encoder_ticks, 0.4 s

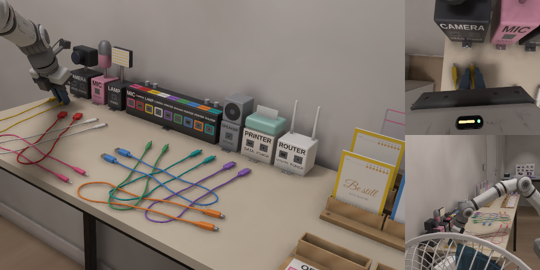R joints -16 37 78 -18 41 37, 762 155 15, 45 -8 -89, -17 -99 0, 10. Torso joints 271. Camera -368 -555 508, 89 21 -41, 27 -96 8
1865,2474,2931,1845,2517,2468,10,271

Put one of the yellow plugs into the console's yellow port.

1865,2464,2915,1854,2543,2456,0,271
